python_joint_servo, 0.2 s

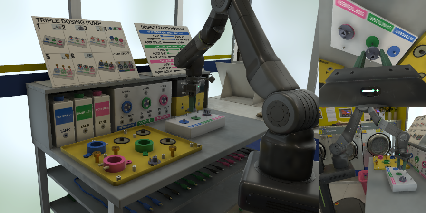R joints 37 47 74 0 58 -44, 474 -391 103, 0 0 -100, -13 99 0, 43. Torso joints 468. Base. Camera 93 826 418, 40 -88 -24, -91 -42 1
arm.servo_j([0.641, 0.824, 1.294, -0.001, 1.021, -0.772])
arm.gripper.move(0.043)
torso.move(0.468)
base.move(0.000, 0.000, 0.000)

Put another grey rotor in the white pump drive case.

arm.servo_j([0.661, 0.817, 1.333, 0.000, 0.989, -0.791])
arm.gripper.move(0.030)
